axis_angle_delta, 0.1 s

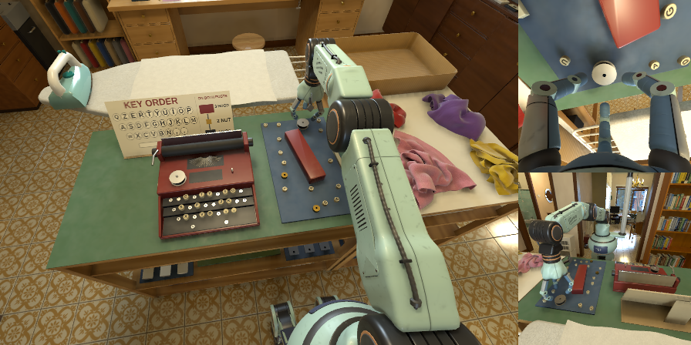R 706 -71 893, 7 -1 -100, 71 70 5, 58, tips 0 -37 147, 32 19 147, -32 19 147. Base. Head -8 56. Camera 43 200 1515, 55 -8 -83, -14 -99 0

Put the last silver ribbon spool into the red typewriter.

position: 0.1 0.0 -1.7; rotation: -0.10 -0.45 -0.89 1.1; gripper: 5.9; thumb: 0.0 -0.1 0.0; index: 0.0 0.0 0.0; middle: 0.0 0.0 0.0
base: 0.0 0.0 0.0
head: 0.0 -0.1
